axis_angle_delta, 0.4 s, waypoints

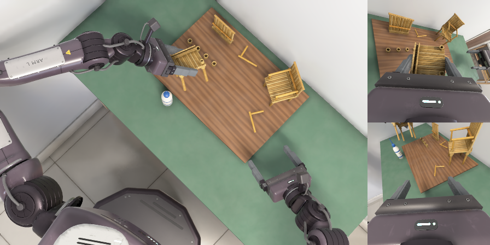R 488 -185 110, 44 74 -51, 83 -55 -9, 100. L 582 151 146, 48 -68 -56, -48 -73 48, 79. Base. Camera 234 -62 1330, 17 10 -98, 55 -84 0

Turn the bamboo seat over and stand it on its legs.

right position: -0.8 -2.4 -1.3; rotation: -0.94 0.06 0.35 10.9
left position: 0.2 4.3 -3.8; rotation: 0.57 -0.54 -0.62 33.3; gripper: 7.2
base: 0.0 0.0 0.0
